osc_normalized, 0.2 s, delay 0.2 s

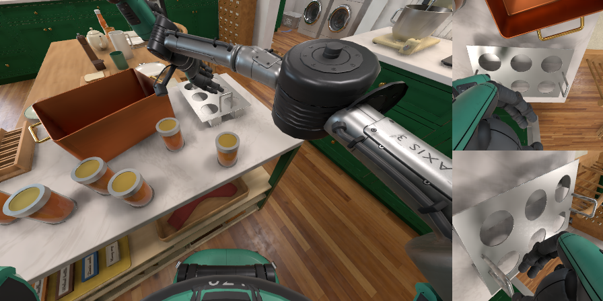R 638 32 134, 12 -81 -57, 77 44 -46, 26, tips 15 26 125, 23 67 126, 6 68 126, -10 40 66, -21 39 59. L 704 183 302, 92 -37 -16, 22 13 97, 25, tips 15 -27 125, 23 -67 126, 6 -67 126, -10 -40 66, -21 -39 60. Base. Head 0 43. Camera 150 0 416, 61 0 -79, 0 -100 0

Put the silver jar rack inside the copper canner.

[0.004, -0.098, -0.057, 0.000, -0.007, -0.007, 0.73, 0.000, 0.031, 0.000, 0.000, -0.031, 0.000, 0.000, -0.029, 0.000, 0.000, 0.000, 0.000, 0.000, 0.000, 0.000, 0.000, 0.000, 0.000, 0.000, 0.000, 0.000, 0.47, 0.000, 0.000, 0.000, 0.000, 0.000, 0.000, 0.000, 0.000, 0.000, 0.000, 0.000, 0.000, 0.000, 0.000, 0.000, 0.000, 0.000, 0.000, 0.000, 0.000]
